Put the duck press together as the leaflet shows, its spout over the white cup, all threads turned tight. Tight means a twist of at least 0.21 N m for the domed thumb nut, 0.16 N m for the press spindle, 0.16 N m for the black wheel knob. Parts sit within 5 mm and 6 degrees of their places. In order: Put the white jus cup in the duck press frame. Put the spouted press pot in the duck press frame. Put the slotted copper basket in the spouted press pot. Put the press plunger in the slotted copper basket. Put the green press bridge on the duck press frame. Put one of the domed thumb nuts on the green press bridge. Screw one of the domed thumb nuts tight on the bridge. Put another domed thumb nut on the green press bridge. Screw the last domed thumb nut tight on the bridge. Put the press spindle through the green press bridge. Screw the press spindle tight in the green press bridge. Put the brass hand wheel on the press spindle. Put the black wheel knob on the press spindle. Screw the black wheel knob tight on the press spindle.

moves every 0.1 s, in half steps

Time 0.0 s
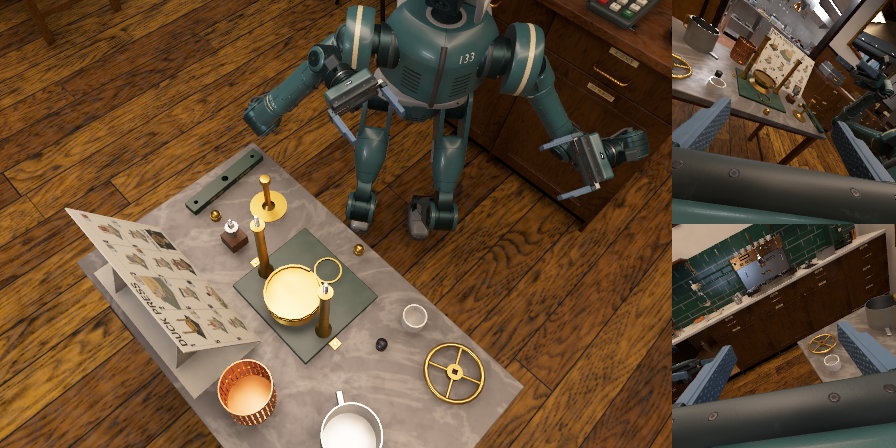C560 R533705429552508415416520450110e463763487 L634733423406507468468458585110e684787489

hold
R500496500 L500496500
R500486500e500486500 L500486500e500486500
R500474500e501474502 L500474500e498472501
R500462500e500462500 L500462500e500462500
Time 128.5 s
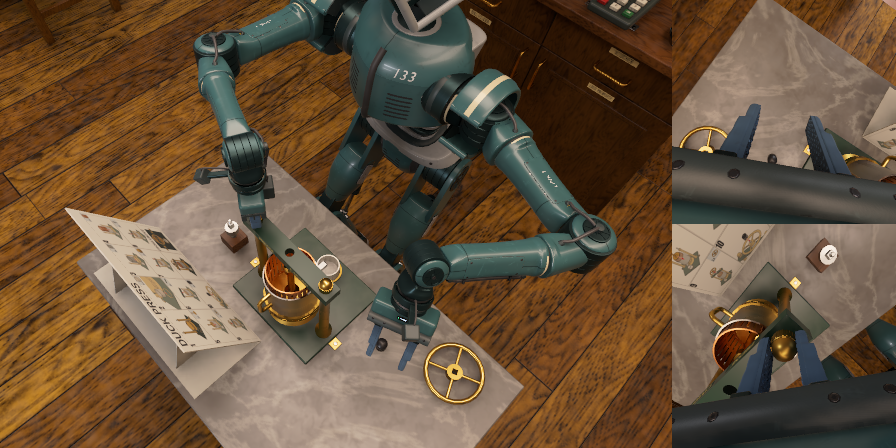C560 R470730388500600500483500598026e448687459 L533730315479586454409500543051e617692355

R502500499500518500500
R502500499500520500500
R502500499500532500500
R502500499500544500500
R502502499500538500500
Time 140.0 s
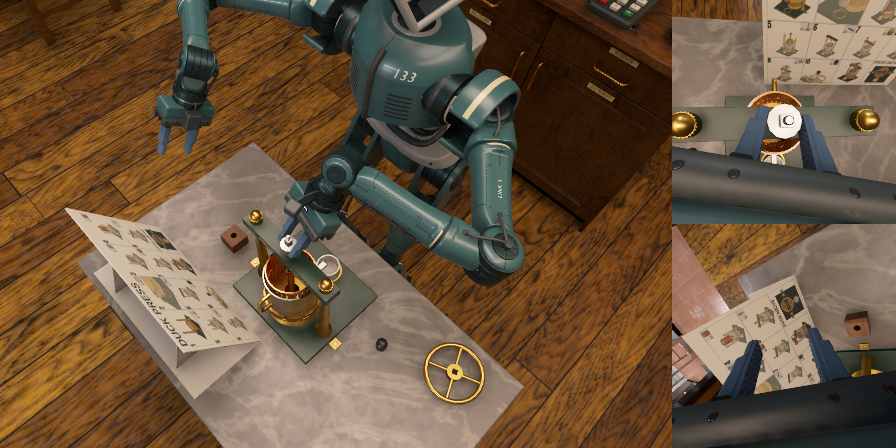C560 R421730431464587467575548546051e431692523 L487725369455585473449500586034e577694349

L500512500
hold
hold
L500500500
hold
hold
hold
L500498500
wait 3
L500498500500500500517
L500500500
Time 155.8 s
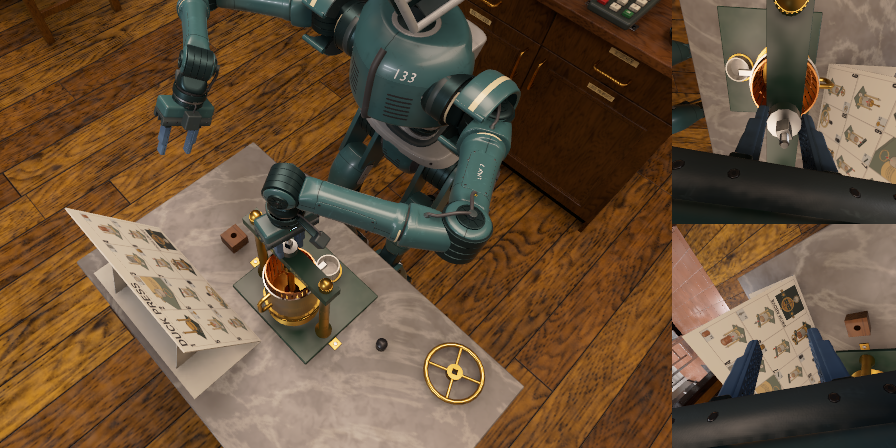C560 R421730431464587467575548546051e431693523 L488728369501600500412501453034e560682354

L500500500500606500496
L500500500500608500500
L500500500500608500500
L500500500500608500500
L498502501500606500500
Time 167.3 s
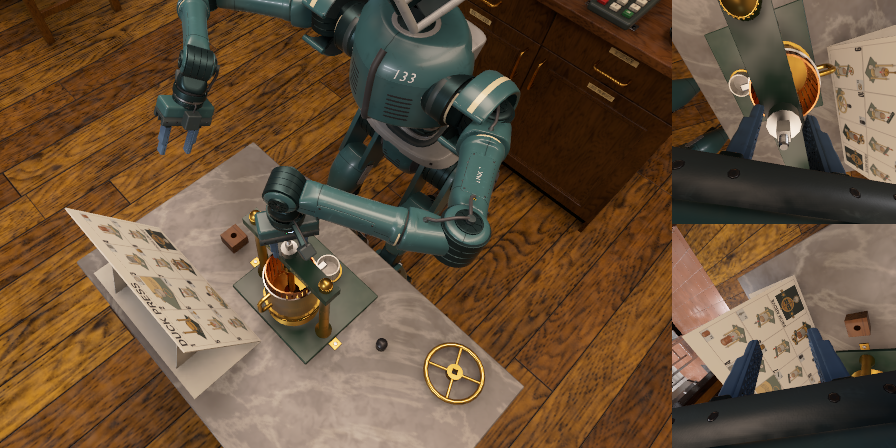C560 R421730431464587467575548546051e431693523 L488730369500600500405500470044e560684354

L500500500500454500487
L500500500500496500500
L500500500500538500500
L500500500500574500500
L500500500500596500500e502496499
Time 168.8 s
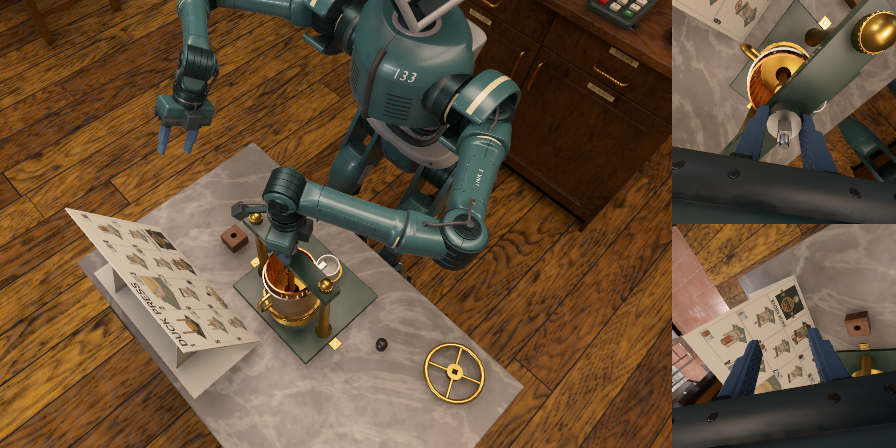C560 R421730431464587467575548546051e431693523 L488730369501600500539500592034e560687354

L498500501500606500500
L499500502500604500500
L499500502500596500500
L499500502500588500500
L499500502500574500500
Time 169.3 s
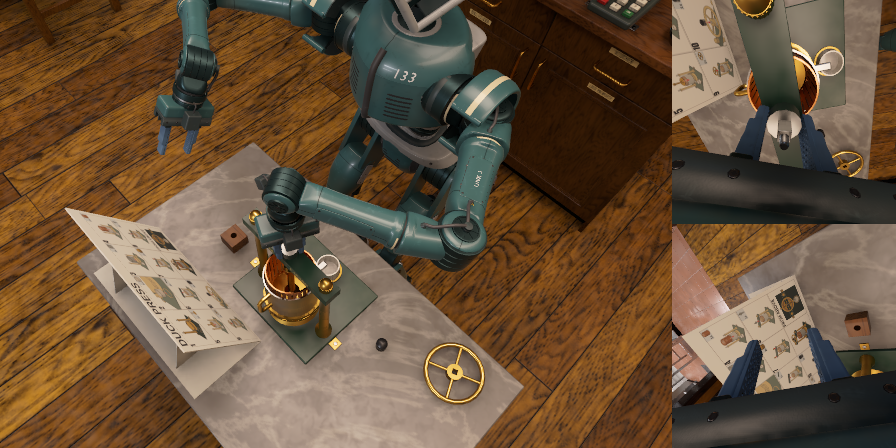C560 R421730431464587467575548546051e431693523 L488730369501600500597499526034e560688354

R500500500 L499500502500560500500
L499500502500556500500
L499500502500556500500
L499500502500554500500
L499500502500554500500
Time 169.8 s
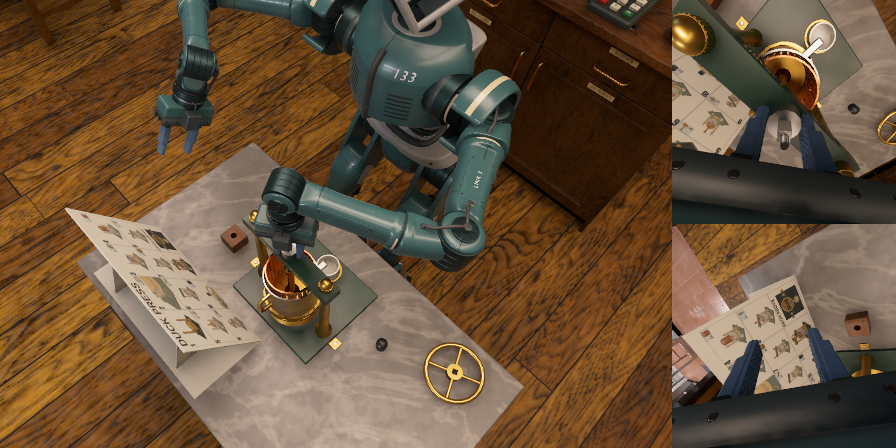C560 R421730431464587467575548546051e431693523 L488730369501600500596499473034e560689354

L501500502500556500500
L501500502500554500500e500496500
L501500502500554500500
L501500502500554500500
L501500502500556500500
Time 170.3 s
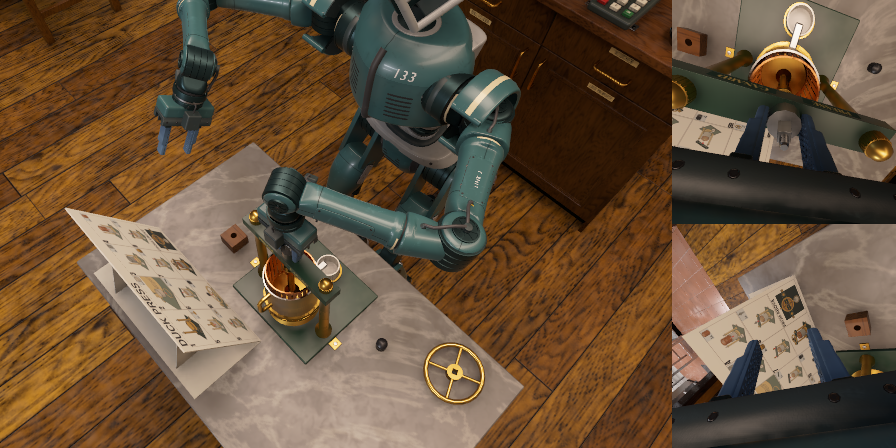C560 R421730431464587467575548546051e431692523 L488730369501600500574499433034e560689354

L500500500500478500500
hold
hold
hold
hold
L500500500500500500490
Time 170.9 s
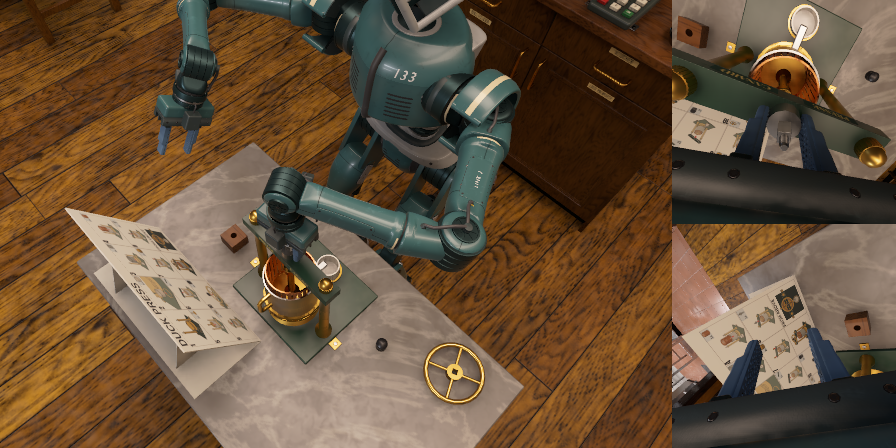C560 R421730431464587467575548546051e431693523 L488730369501600500580499440034e560689354

hold
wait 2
L500500500500504500500
L500500500500512500500
L500500500500520500500
L500500500500526500500
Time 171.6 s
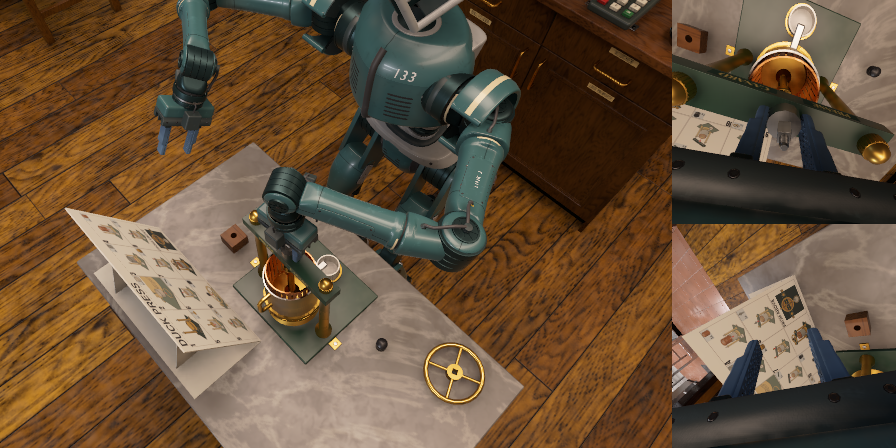C560 R421730431464587467575548546051e431692523 L488730369501600500575499434033e560689354

L500500500500528500500
L500500500500528500500
L500500500500526500500
L500500500500524500500
L500500500500518500500
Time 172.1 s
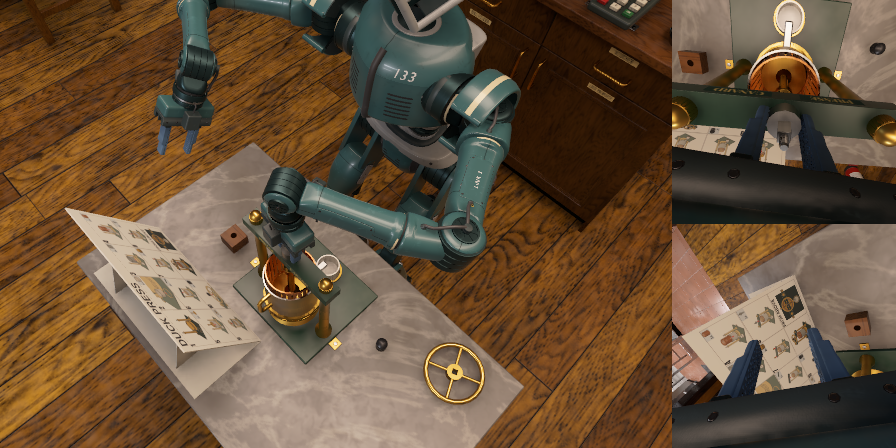C560 R421730431464587467575548546051e431692523 L488730369501600500557500418034e560689354

hold
hold
L500500500500504500515
hold
hold
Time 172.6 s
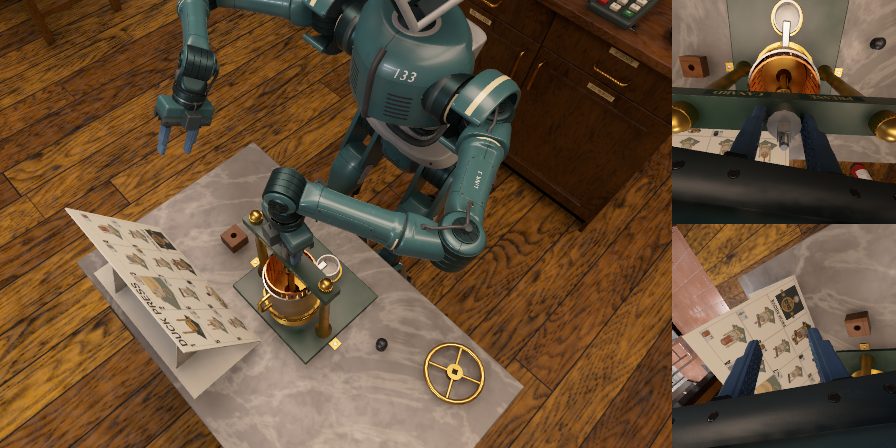C560 R421730431464587467575548546051e431692523 L488730369501600500555500416040e560689354

hold
L500496500
L500480500
L500460500
L500446500e495458505
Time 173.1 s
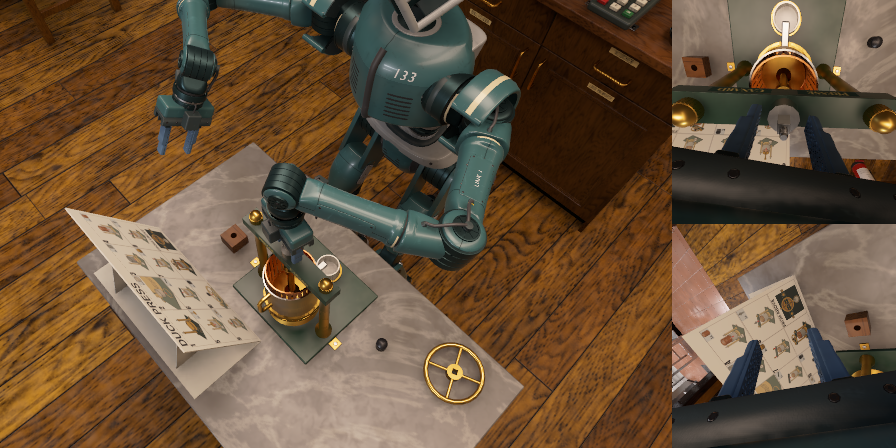C560 R421730431464587467575548546051e431692523 L488726369500600500554500416049e559687354

L502444501500500500512e500448506
L517460508498492501500e513456502
L535480515498482499500e532466497
L564494521498466499500e553480489
L587502527496450499500e570492484
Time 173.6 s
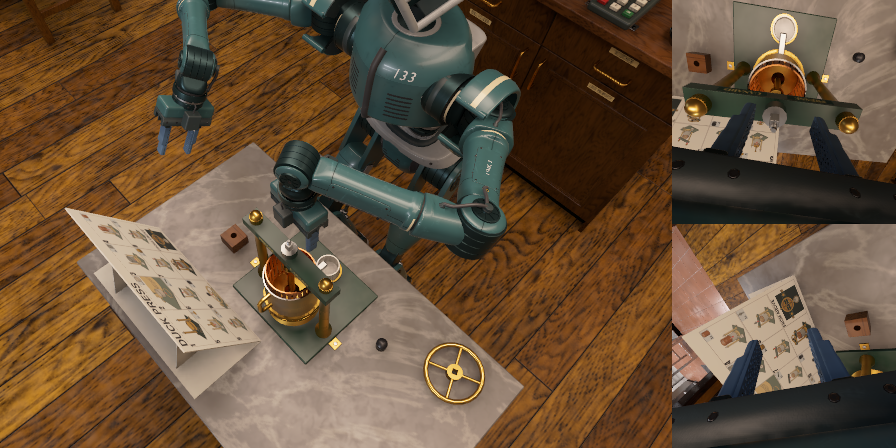C560 R421731431464587467575548546051e431693523 L496717372501600498566498424061e566677353

L599510526494436500500e579496486
L600518522494428500500e580500490
L597526512492420500500e579504494
L592534503490416501500
L581540492490418503500
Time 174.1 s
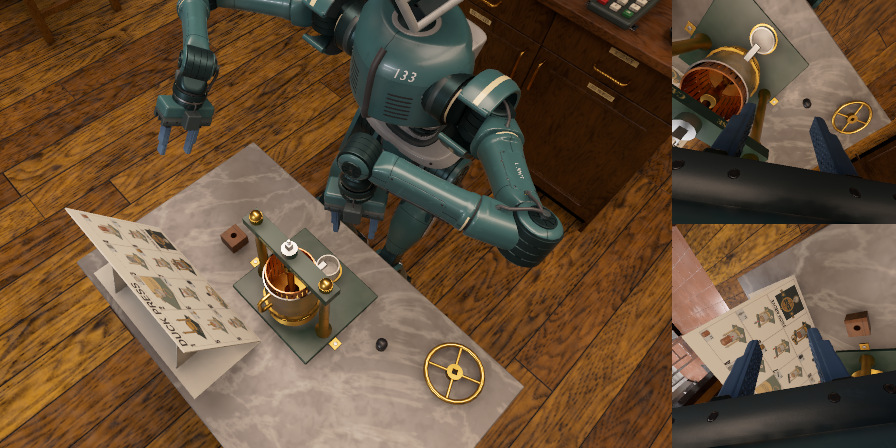C560 R421731431464587467575548546051e431693523 L522723376504600491599495485061e588677351

L572542482489418505500
L561544474489416505500
L553546468488416508500
L546546466486418508500e550518509
L542544465486418510500e544518510
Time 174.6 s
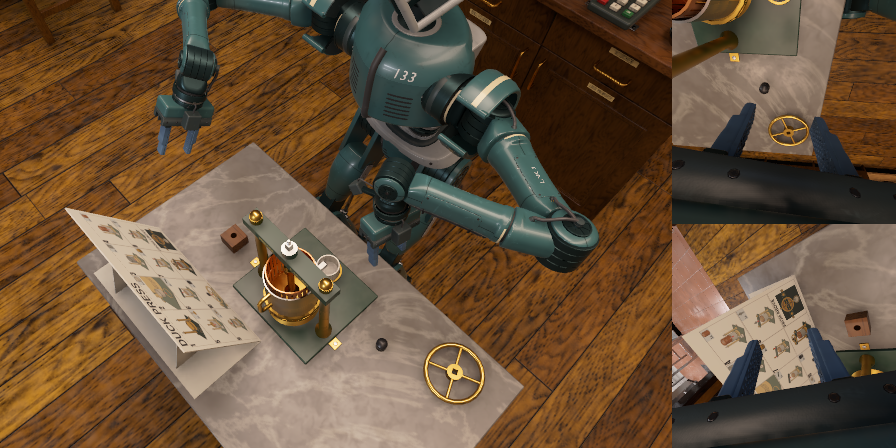C560 R421730431464587467575548546051e431693523 L539735369507598483580504560061e605684352

L539542462487418512500e547518512
L539542462485418513500
L537540462483420513500
L538540464483420515500
L538540464484420517500
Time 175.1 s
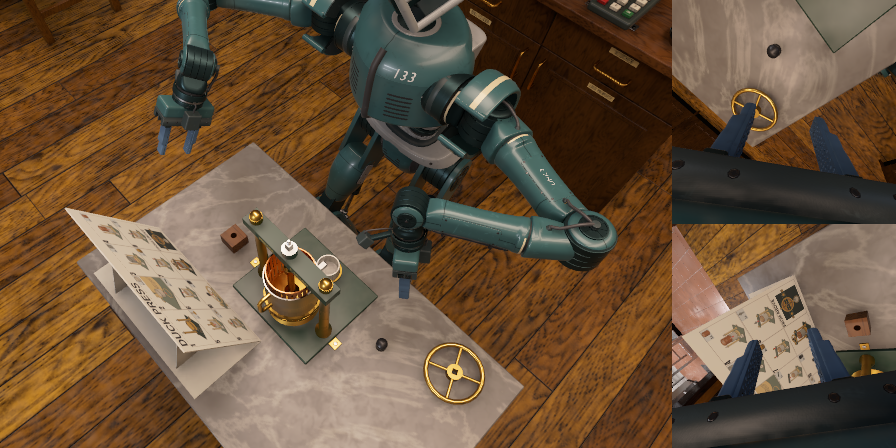C560 R421730431464587467575548546051e431693523 L548745359510597476521521595061e617689355

L538538464483422519500
L538538464481422520500
L538538464481422520500
L540538464481420522500
L540538464480422524500
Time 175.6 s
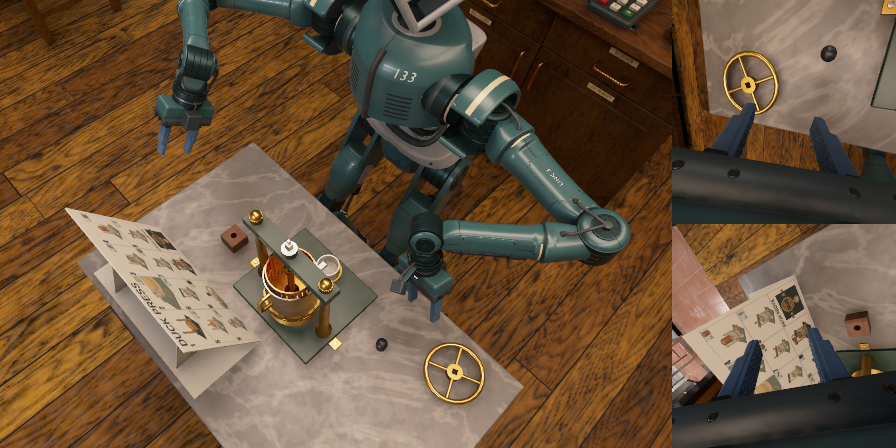C560 R421730431464587467575548546051e431693523 L560758348514594468440533573061e627694360

L540540464480424524500
L542542463480422526500
L543546461479422527500
L543550461477424527500
L545554460477426529500
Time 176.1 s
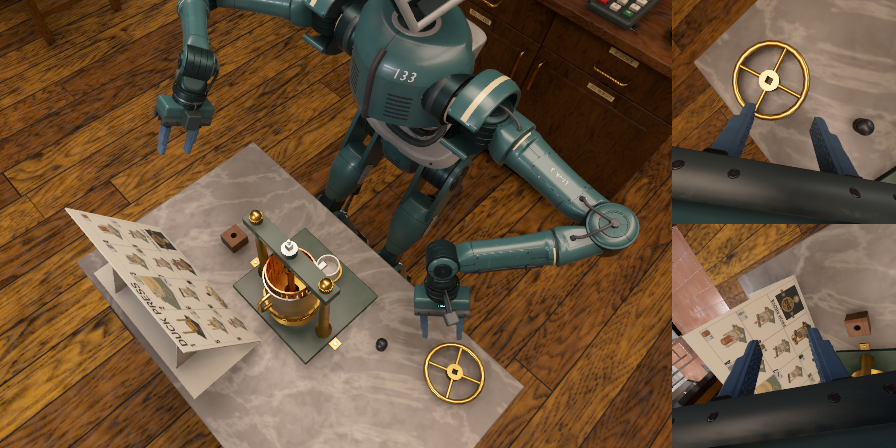C560 R421730431464587467575548546051e431693523 L572770338517590461402521505061e633696365

L545556460479432529500
L538548466484448523500
L526536476488466516500
L513518488494482508500
hold
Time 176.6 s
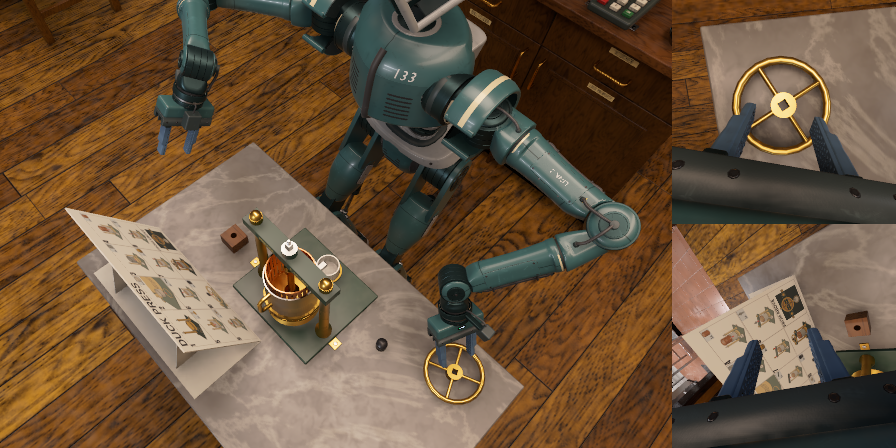C560 R421730431464587467575548546051e431693523 L580781330519588456407501462061e635697366

hold
L500500500
L499504498
L501516496
L504532491500502500500
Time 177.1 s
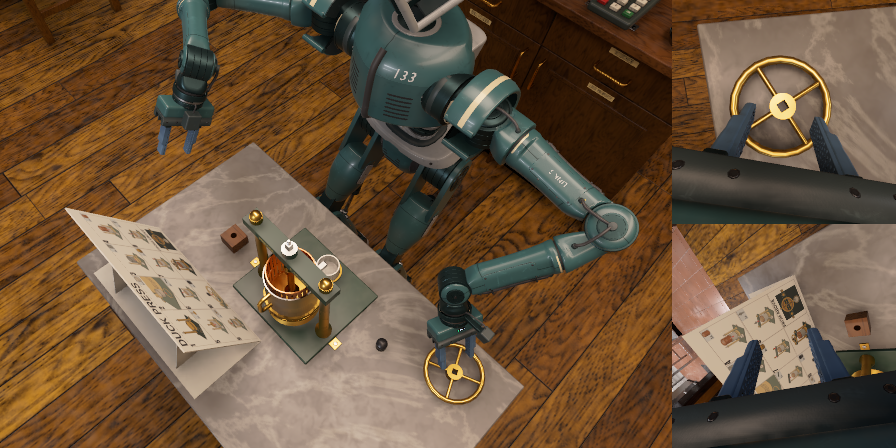C560 R421730431464587467575548546051e431693523 L580784329518588456408500462061e634697366

L504542486
L504546486
L505544488
L505534488500502500467e484504488
L504522493e487500491
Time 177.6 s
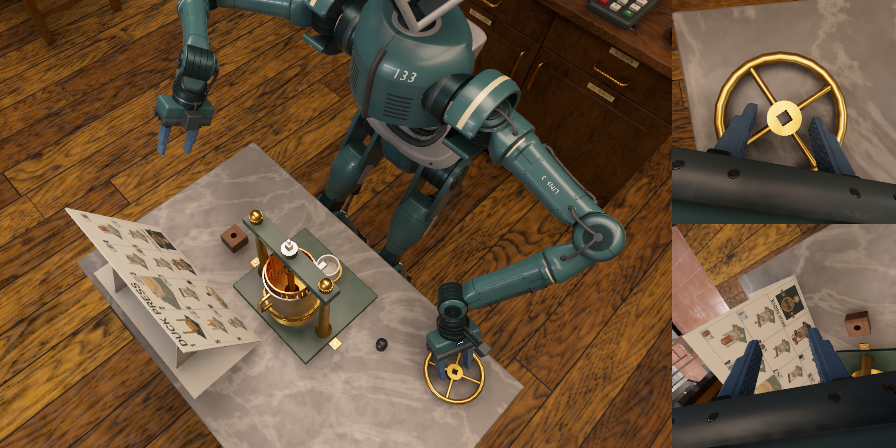C560 R421730431464587467575548546051e431693523 L582795325518588456407501463053e630700363

L501512496500500500500
hold
hold
hold
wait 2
L496480501500504500500
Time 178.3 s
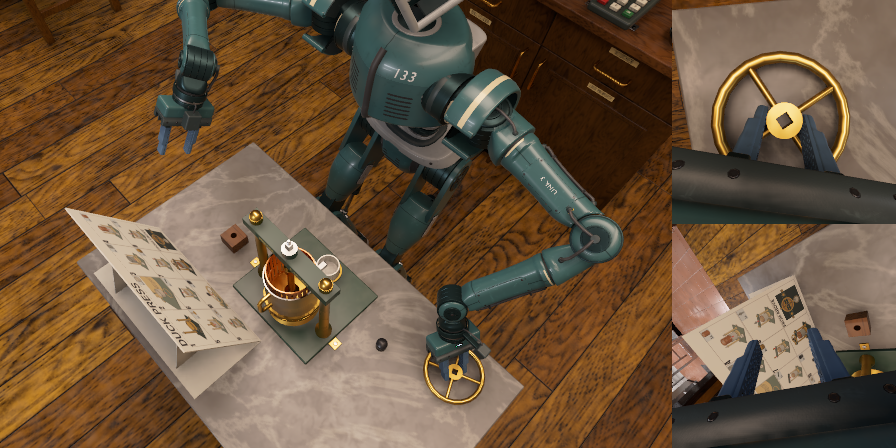C560 R421730431464587467575548546051e431692523 L582796325518588456407501463036e629700362

L490456503500508500500
L476428505498516501500
L465408514500526500500
L455400517500534500500
L449402519498540501500
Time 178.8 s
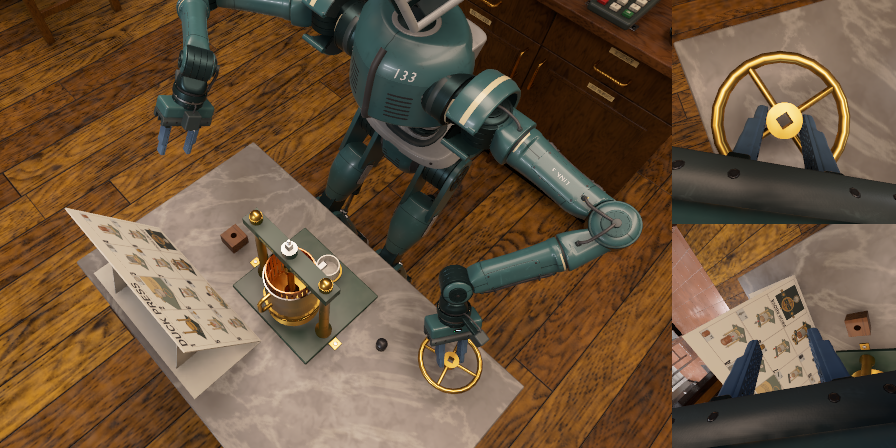C560 R421730431464587467575548546051e431692523 L575777328509589454402501482036e636696367

L445404520498544501500
L443406520500546500500
L444408522499548498500
L444410524498550499500
L441412525498552501500
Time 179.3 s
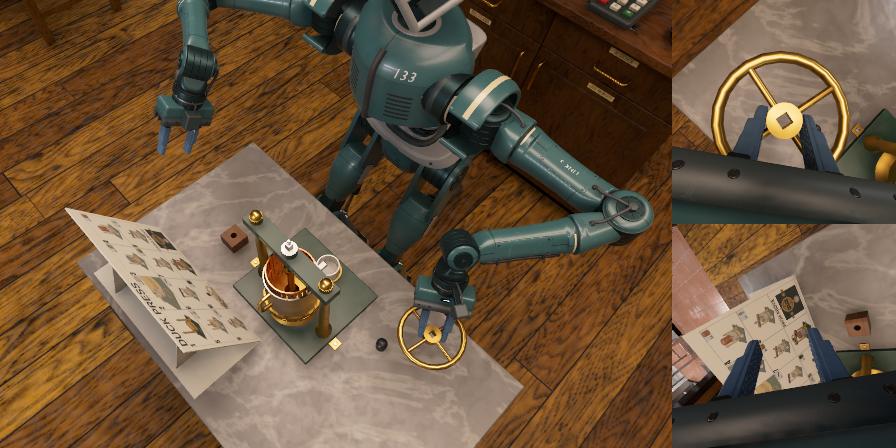C560 R421730431464587467575548546051e431692523 L559752334488589455404501527036e640694370

L441416525500552500500
L441418525500552500500
L439418526498550501500
L437422528498550501500
L435424533501552502500
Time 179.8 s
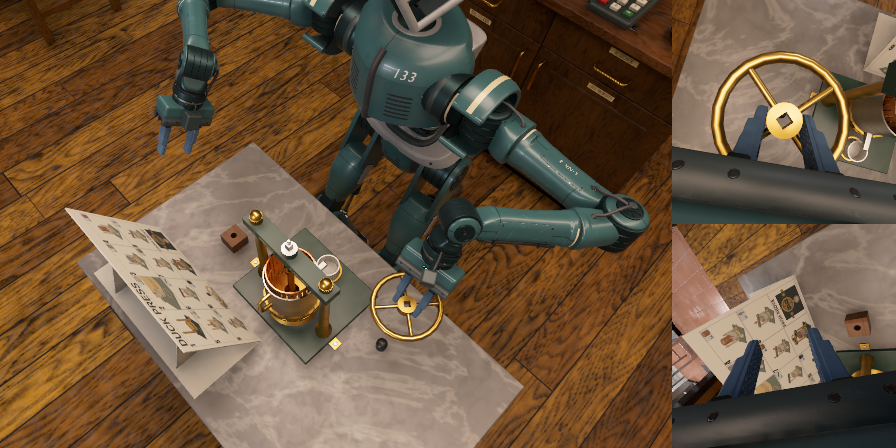C560 R421730431464587467575548546051e431692523 L545732341470589465425501566036e634692366

L429426537501552502500e454478469
L424432538498550501500e442468464
L416442541498548501500
L411454544500548500500
L407468545501544502500
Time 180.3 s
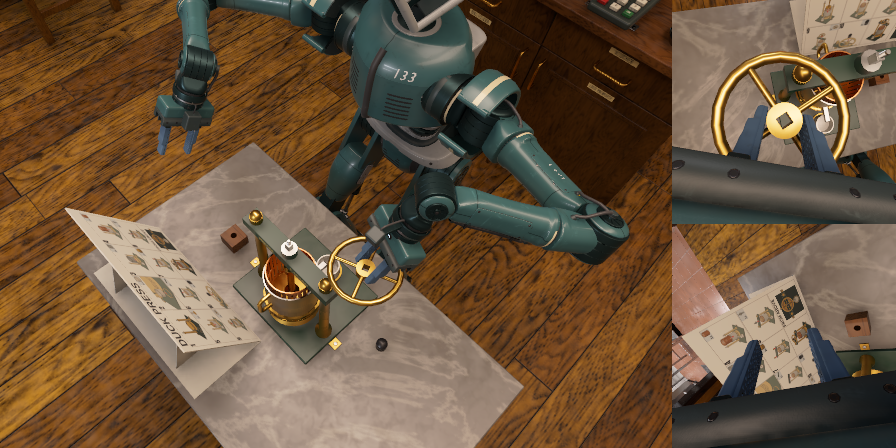C560 R421731431464587467575548546051e431693523 L521714353457589486470501595036e617685356

L403478546499540502500
L405486546499536502500
L410490542501530502500
L428494533501520502500
L453496524500512500500e453488497
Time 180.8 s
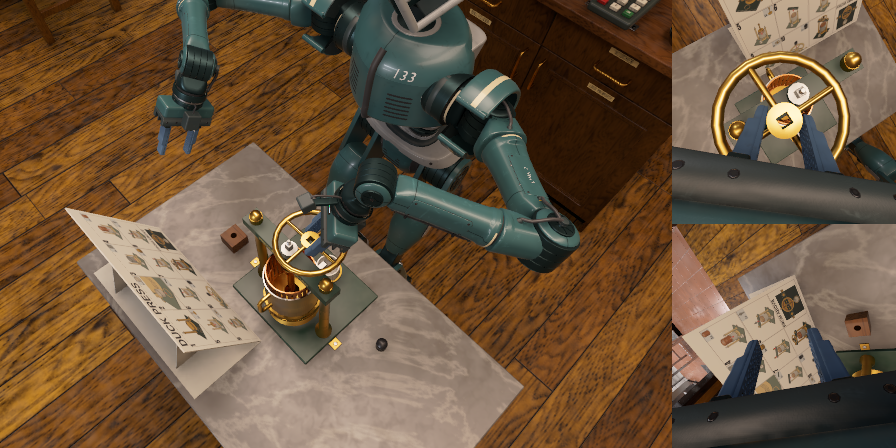C560 R421731431464587467575548546051e431692523 L496711365454589500501500600036e593681350

L478496510500506500500e479490500
L495494504
hold
hold
L485504506501500502500
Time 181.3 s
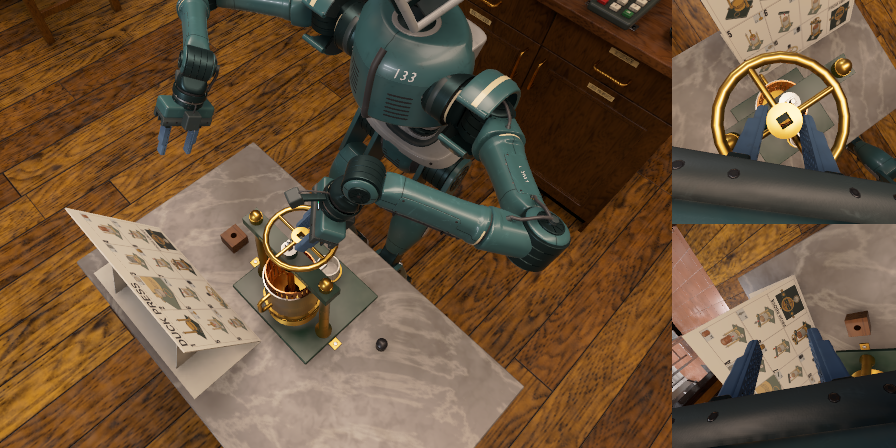C560 R421730431464587467575548546051e431692523 L493711366454589501503500600036e590679350

L471514515
L471524515
L480528510499500502500
L491526507
L499524504
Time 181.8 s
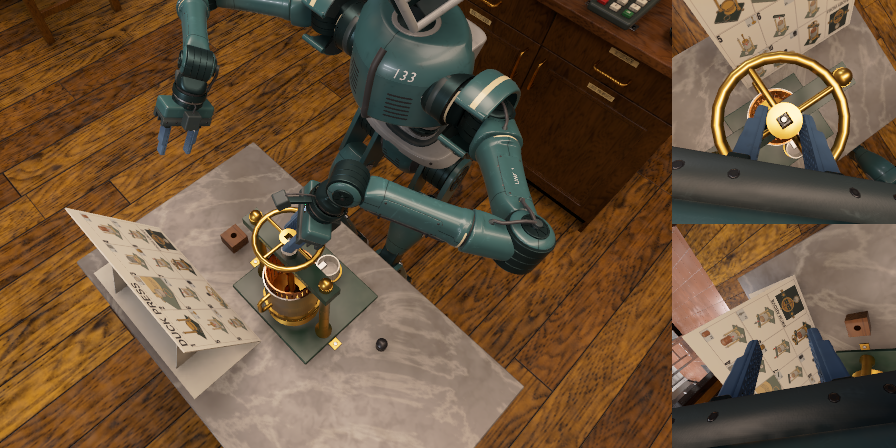C560 R421731431464587467575548546051e431692523 L487718369453588501503500600036e585682350

L500512500
hold
hold
L502496501
L502498501
L501502502
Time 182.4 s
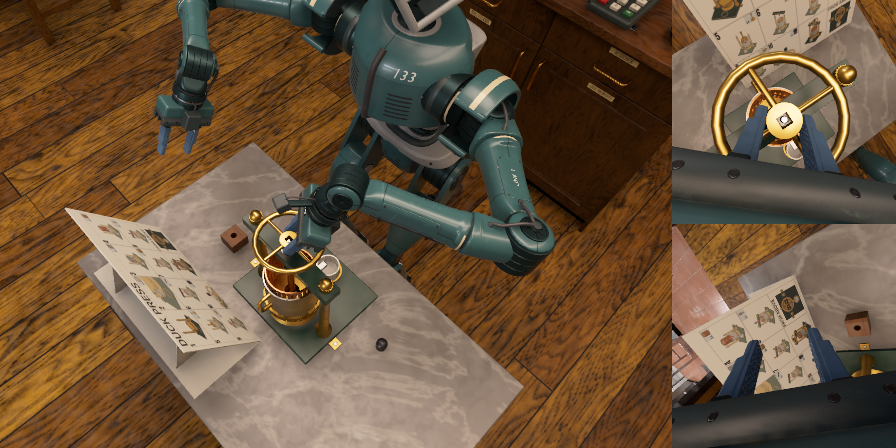C560 R421731431464587467575548546051e431692523 L487720369453588501503500600036e585683350

L500504500
L500506500
L502506499
L502506501
L502506501
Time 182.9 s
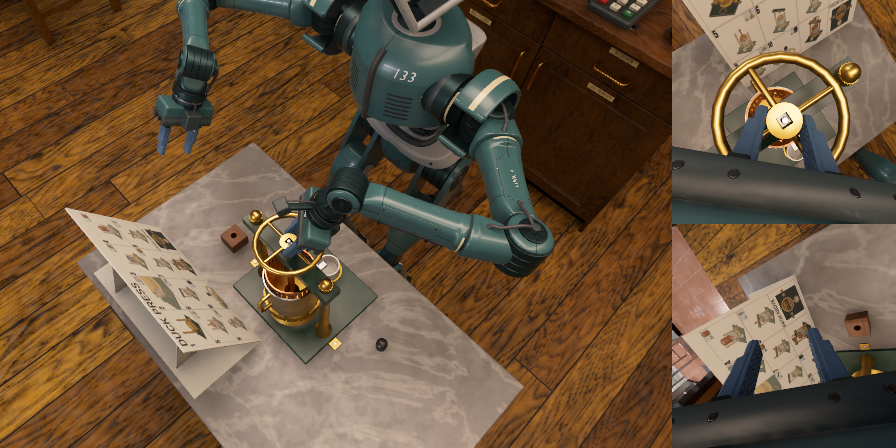C560 R421731431464587467575548546051e431692523 L487722369453588501503500600036e585684350

L502506499
L502506499
L502506499
L502506499
L502506499
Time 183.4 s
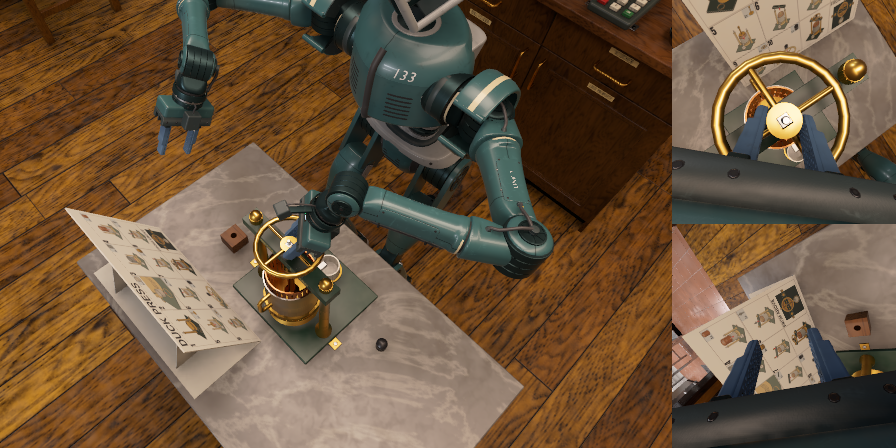C560 R421730431464587467575548546051e431692523 L487725369453588501503500600036e586685349

L502508499
hold
hold
L500498500500500500500
hold
hold
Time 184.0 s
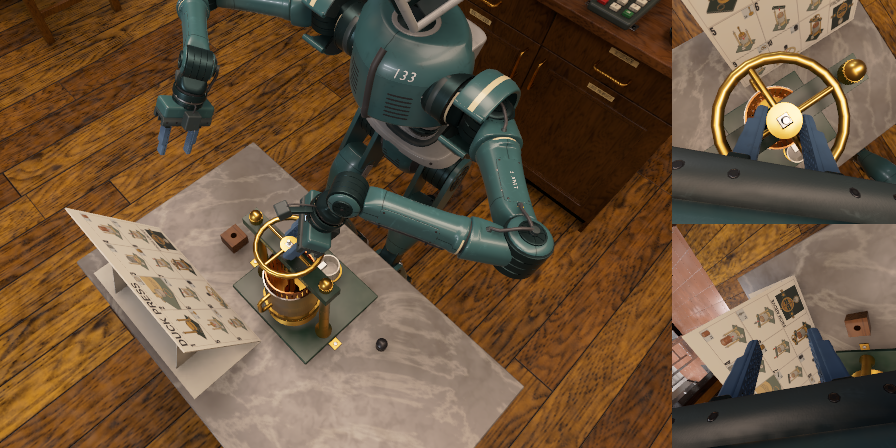C560 R421731431464587467575548546051e431693523 L487725369452588502503500600036e586685349

hold
L500496500
hold
hold
hold
L500500500500500500514
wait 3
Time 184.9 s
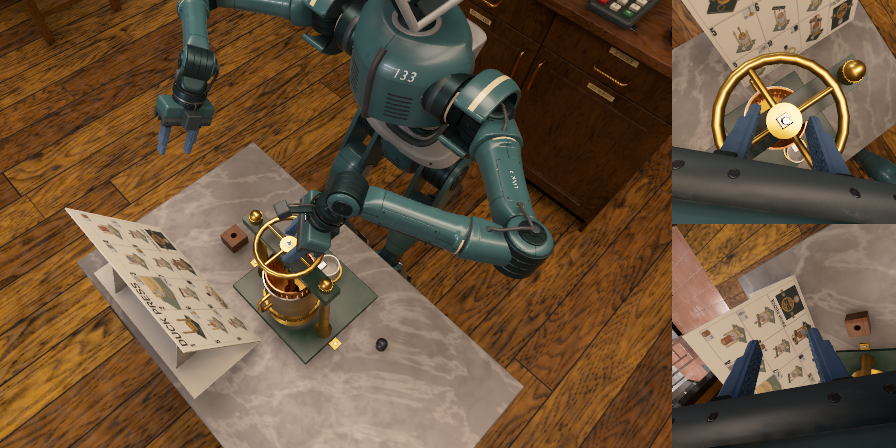C560 R421730431464587467575548546051e431692523 L487725369452588501503500600050e586685349

L502498501
L506486500
L512472499
L518466497499498498500
L527464492499496498506
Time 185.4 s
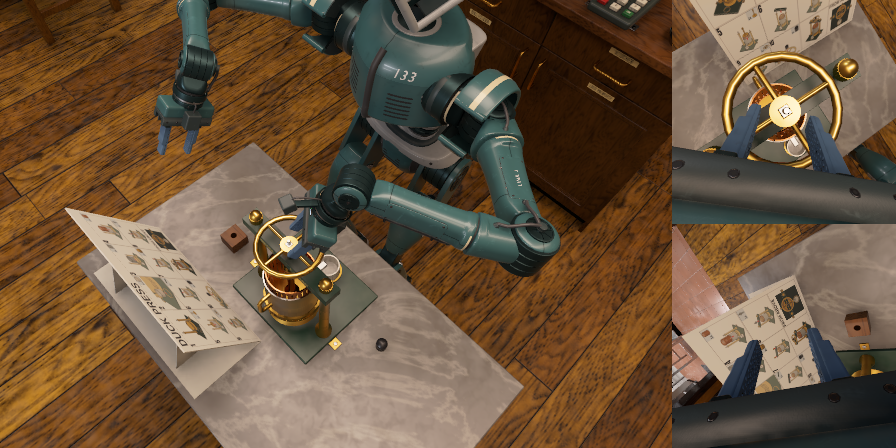C560 R421730431464587467575548546051e431693523 L490720369453588501503500600050e588683350

L551468481500490500500
L577478470500486500500
L591498462500482500500
L590518458500478500500
L582546458501476498500
